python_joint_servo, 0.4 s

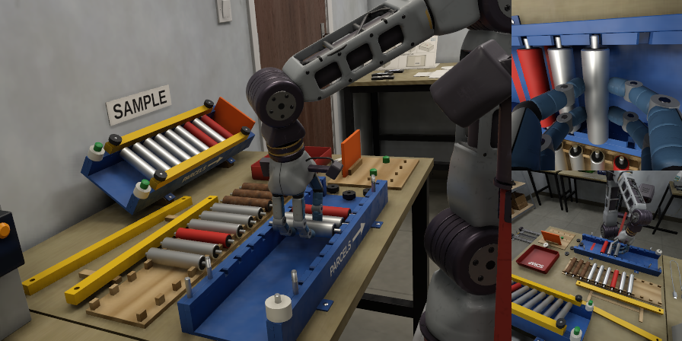R joints -36 -10 123 -13 77 -50, 559 121 61, 0 -28 -96, -1 96 -28, 21, tips 19 -18 146, 18 19 146, -18 19 146, -18 -18 147. Torso joints 59. Camera 205 887 434, 48 -83 -30, -88 -47 -10
arm.servo_j([-0.625, -0.176, 2.151, -0.233, 1.340, -0.880])
arm.gripper.move(0.021)
arm.move_thumb(0.019, -0.018, 0.146)
arm.move_index(0.018, 0.019, 0.146)
arm.move_middle(-0.018, 0.019, 0.146)
arm.move_ring(-0.018, -0.018, 0.147)
torso.move(0.059)

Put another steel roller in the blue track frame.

arm.servo_j([-0.626, -0.170, 2.169, -0.235, 1.317, -0.874])
arm.gripper.move(0.008)
arm.move_thumb(0.019, -0.016, 0.146)
arm.move_index(0.018, 0.016, 0.145)
arm.move_middle(-0.018, 0.016, 0.145)
arm.move_ring(-0.018, -0.015, 0.146)
